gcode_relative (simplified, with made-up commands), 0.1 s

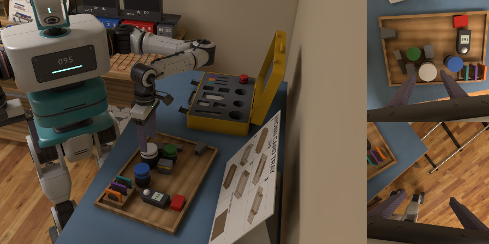R 372 -236 219, 0 0 -100, 0 -100 0, 128. L 388 175 120, 0 0 -100, 69 -73 0, 71. Base. Camera 1299 -187 934, -70 38 -60, 48 88 0

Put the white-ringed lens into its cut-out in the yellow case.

T2 G91 G1 X0.2 Y0.5 Z-10.8
